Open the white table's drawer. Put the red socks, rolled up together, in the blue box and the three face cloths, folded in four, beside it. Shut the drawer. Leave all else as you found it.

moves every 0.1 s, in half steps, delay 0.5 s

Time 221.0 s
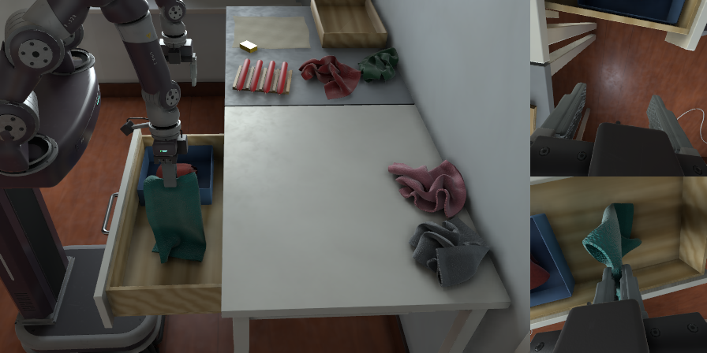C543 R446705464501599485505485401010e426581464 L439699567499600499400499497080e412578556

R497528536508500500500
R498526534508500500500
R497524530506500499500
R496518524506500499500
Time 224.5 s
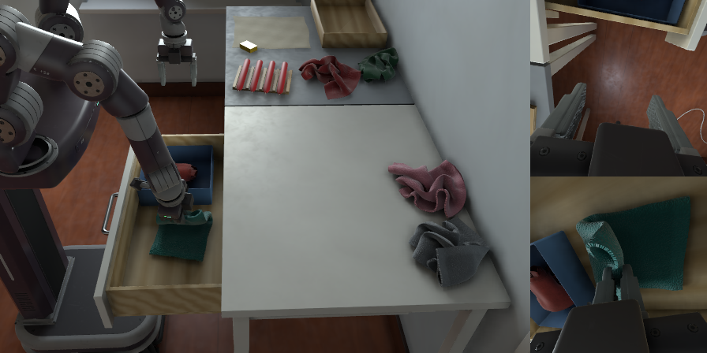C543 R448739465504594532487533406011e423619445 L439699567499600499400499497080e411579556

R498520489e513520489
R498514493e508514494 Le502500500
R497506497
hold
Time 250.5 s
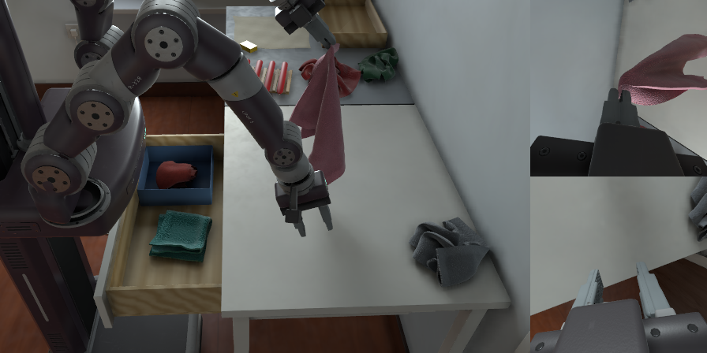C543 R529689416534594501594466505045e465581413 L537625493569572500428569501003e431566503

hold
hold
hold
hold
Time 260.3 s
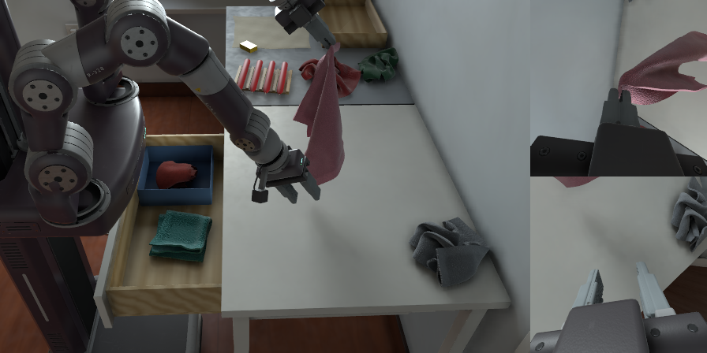C543 R524688441555583512581451468045e448587422 L537625493569572499428569501003e431566503

R478492557523520489500e488506524
R481492555525520489500e492508525
R481490553526518488500e492510527
R482490551526518486500e493510529
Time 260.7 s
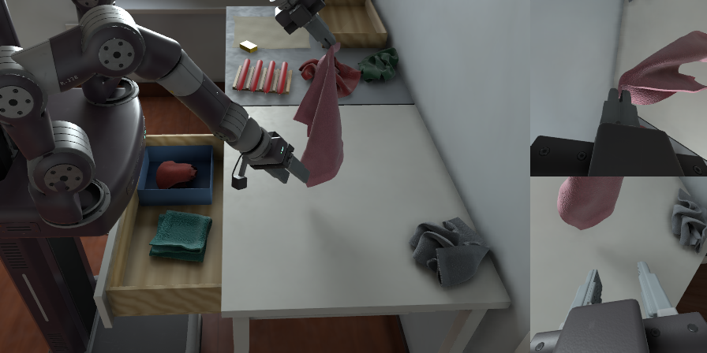C543 R520687453564576516571451450048e440592424 L537625493569572500428569501003e431566503

R484488550526518486500e497510532
R485488548526516488500e500508535 Le500500500
R485488546526516486500e498512536
R488488544526514486500e498518534
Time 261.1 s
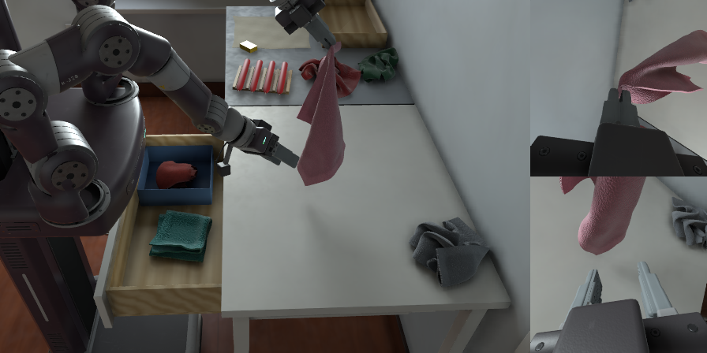C543 R515686465573566518557455431048e437594429 L538625493569572500428569501003e431566503

R490488541526514486500e499518533
R491490537526514486500
R494488536526512484500
R497490530527510482500
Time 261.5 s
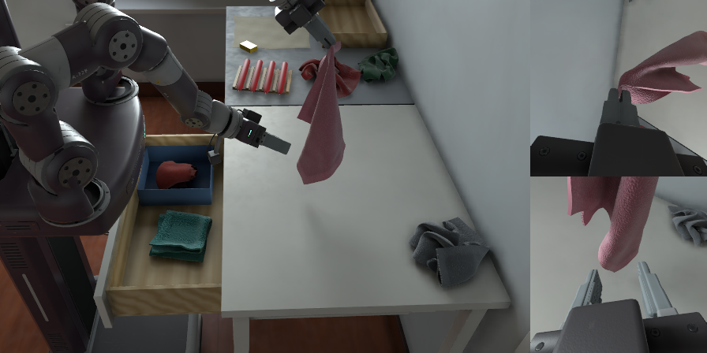C543 R512683476582554519542465416048e436595436 L537625493569572500428569501003e431566503

R498490526525508483500
R497492522522506485503
R498494516517504488500
R498494510512504491500
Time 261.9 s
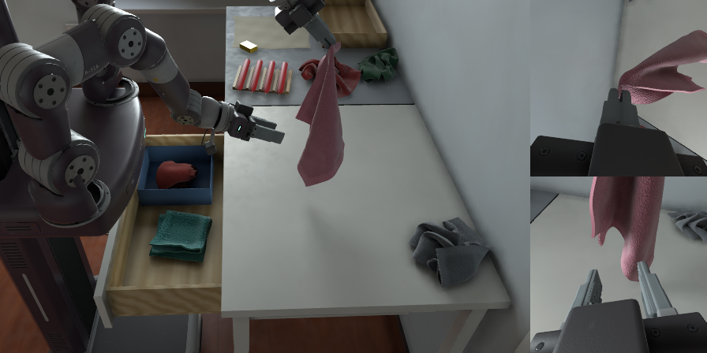C543 R510681486589541519529479407048e435600444 L537625494569572500428569501003e431566503

R497496503507502496500
R498498500
hold
hold
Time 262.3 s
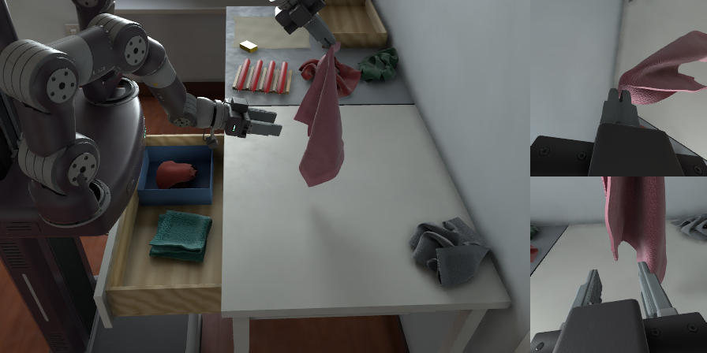C543 R510679492595526519521495402051e435606449 L537625494569572500428569501003e431566503

hold
hold
hold
hold
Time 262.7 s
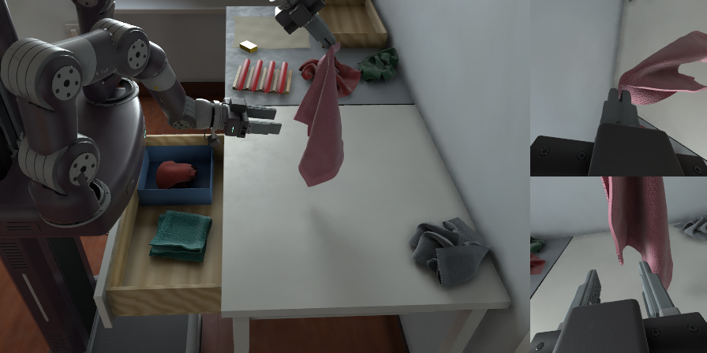C543 R509679493596521519519500402051e435608450 L537625494569572499428569501003e431566503

hold
hold
hold
hold
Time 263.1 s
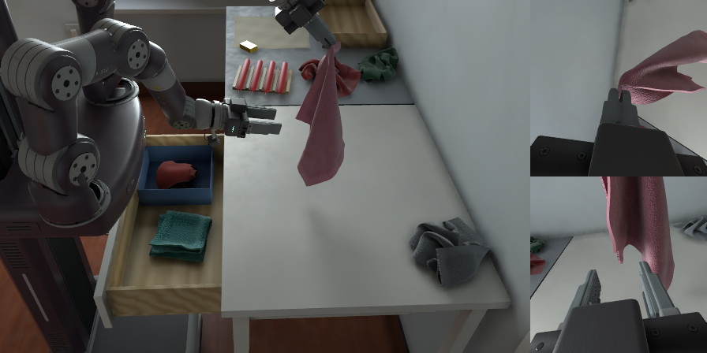C543 R510679493596521519519500402051e435608450 L537625494569572499428569501003e431566503

hold
R498498500500500500497
R504496501500502500500
R514496503500502500497
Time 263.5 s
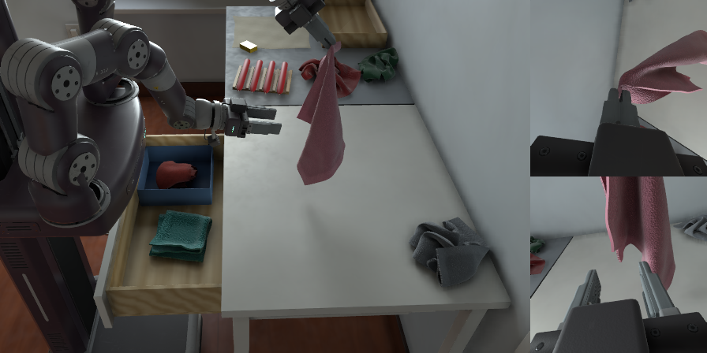C543 R510679493596521519519500402051e435608450 L537625494569572499428569501003e431566503

R523496507500504500500
R529494509500506500496
R531494507500508502500 L498498500
R531496507501506502500
R532498505502504500500
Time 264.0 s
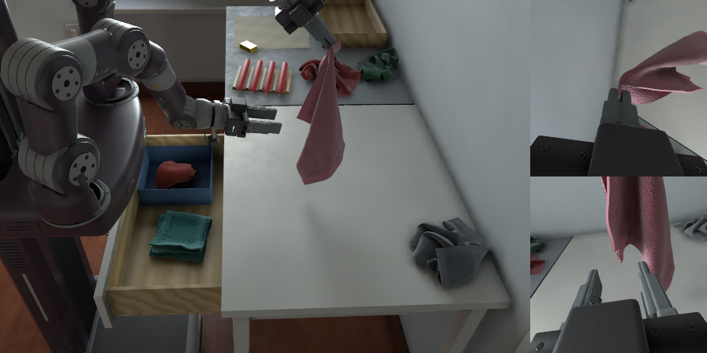C543 R510678494596521518519500402045e436609451 L537625494569572499428569501003e431566503

R532500503500502500496
R532502503
R530504503
R522502501
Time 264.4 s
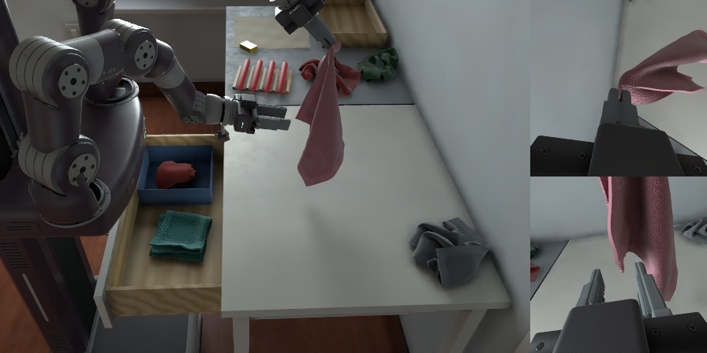C543 R516678496597522514514499401041e438610453 L538625494569572499428569501003e431566503

R515502499
R506500499
hold
hold
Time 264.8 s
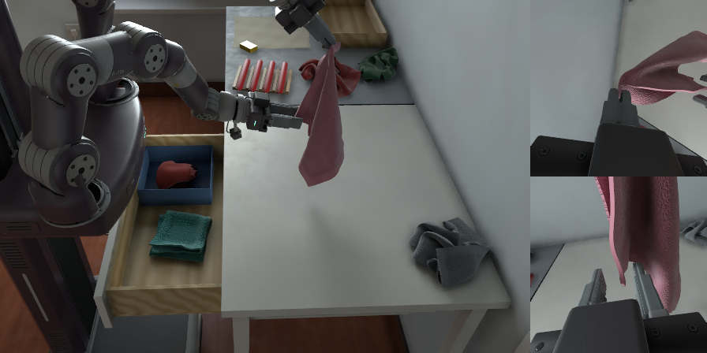C543 R524679497597522512512500401037e442612454 L538625494569572499428569501003e431566503

hold
hold
hold
hold
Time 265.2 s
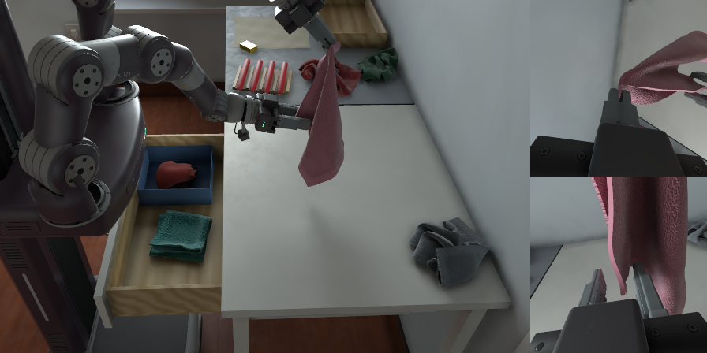C543 R528679497597523512512500401037e445614455 L537625494569572499428569501003e431566503

hold
hold
hold
R498498500500500500479
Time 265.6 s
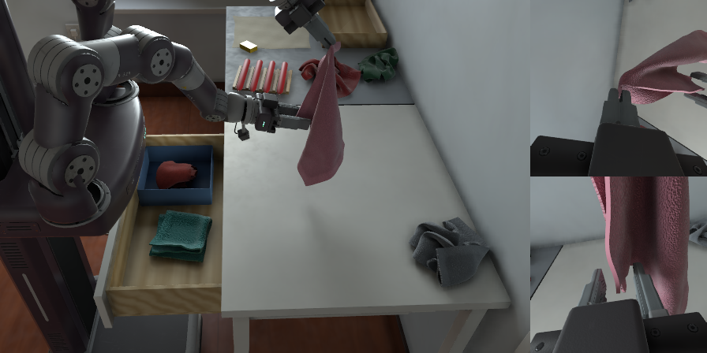C543 R528679497597522512512500401037e445614455 L537625494569572499428569501003e431566503

hold
hold
R499498498
R499498498500500500484
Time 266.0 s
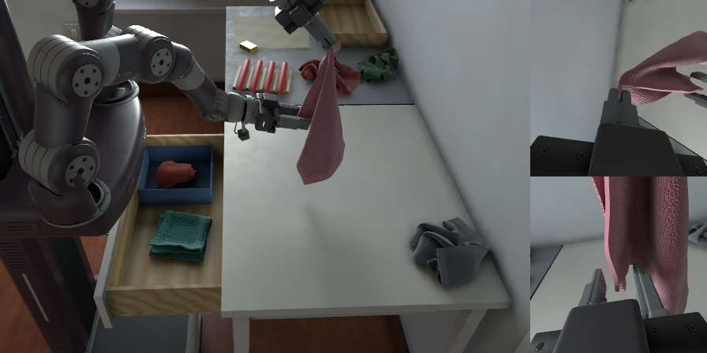C543 R528679497597522512512500401037e445614455 L537625494569572499428569501003e431566503

hold
hold
hold
hold
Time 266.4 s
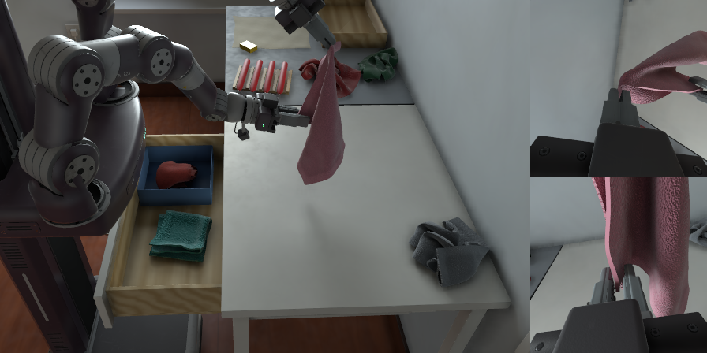C543 R528679498597523512512500401016e445614455 L537625494569572499428569501003e431566503

hold
hold
hold
hold
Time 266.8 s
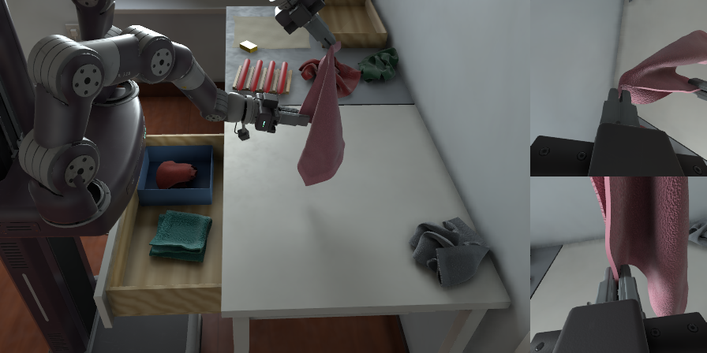C543 R528679497597523512512500401007e445614455 L537625494569572499428569501003e431566503

hold
hold
hold
hold
hold
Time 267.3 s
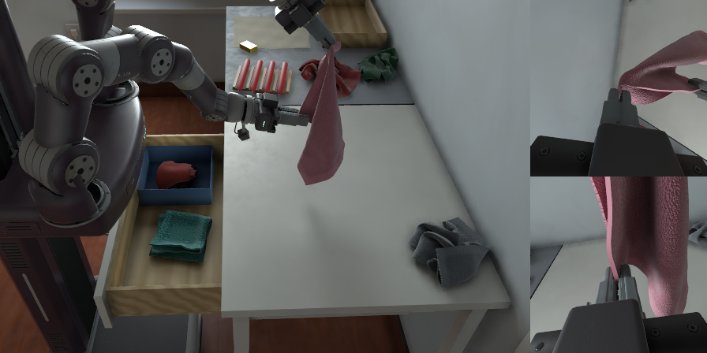C543 R528679497597523512512500401007e445614455 L537625494569572499428569501003e431566503

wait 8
R498498500500500500510
R498498500500500500509
hold
R499498498
R497496497
R490496498
R486496497
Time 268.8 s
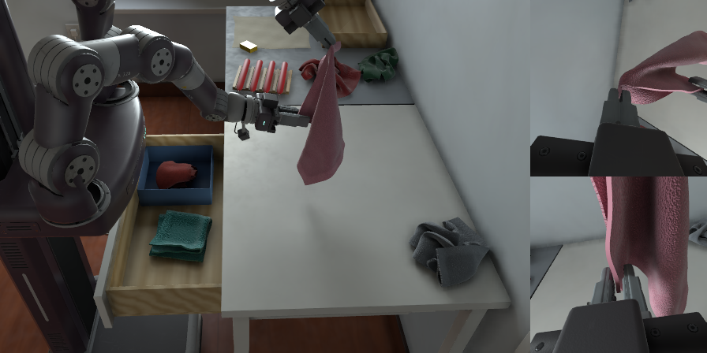C543 R528679498597523512512500401017e445614455 L537625494569572499428569501003e431566503

R485496494
R490496491500500500497
R497496487
R500498482
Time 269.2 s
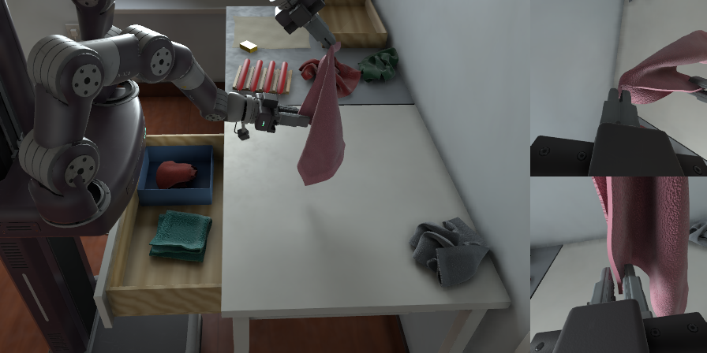C543 R528679497597523512512500401016e445613455 L537625494569572499428569501003e431566503

R503500480
R505500487
R508500494
R507500497
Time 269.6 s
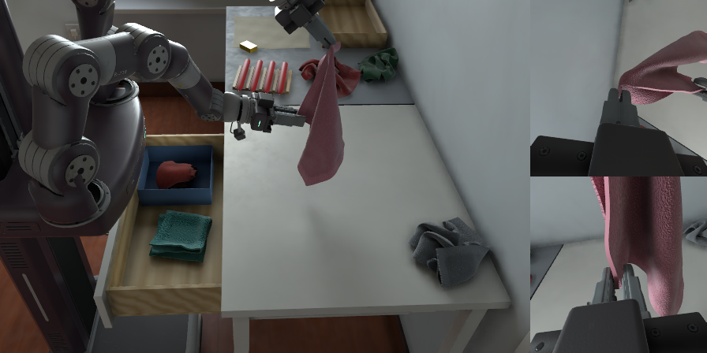C543 R526679496597523512513500401013e443612454 L537625494569572499428569501003e431566503

hold
hold
R498498500500500498487
hold
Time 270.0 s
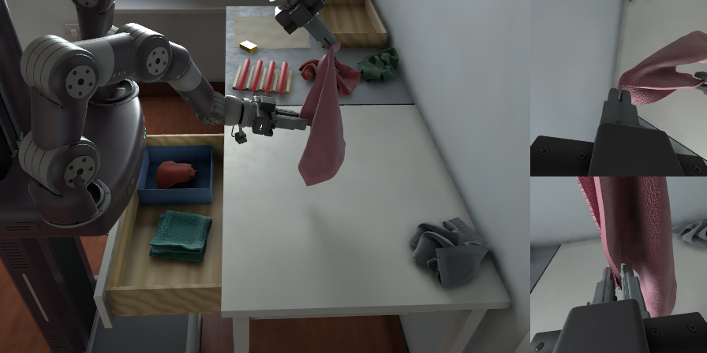C543 R527679493597523512513500401013e444612452 L537625494569572499428569501003e431566503

hold
hold
hold
hold
